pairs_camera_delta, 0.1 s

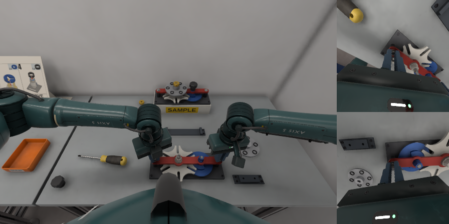R 181 160 538, 0 71 71, -99 12 -12, 10. L -48 161 538, 0 69 72, 91 -30 28, 10. Base. Head 0 46. Camera 565, 0 -70 -72

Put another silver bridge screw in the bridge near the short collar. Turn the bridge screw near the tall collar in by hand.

R: position x=+0 y=+1 z=+1 rotation rx=+0.0 ry=+19.9 rz=+19.7 grip=-10 | L: position x=+0 y=+1 z=+1 rotation rx=+0.0 ry=+18.5 rz=+19.7 grip=-10 | base forward=+0 left=+0 turn_left=+0.0 | head pan=+0.1 tilt=-0.1
